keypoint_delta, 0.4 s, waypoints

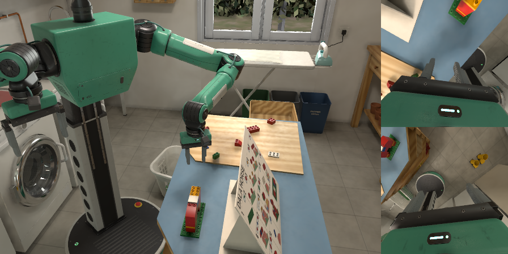R -386 427 672, 0 100 0, -71 0 -71, 110. L 9 720 982, 1 100 0, -98 1 -18, 49. Base. Camera 840, -1 50 86, 100 2 0

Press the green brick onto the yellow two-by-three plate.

R500500500500500500500500500 L515517618510501475488500529 B500500500
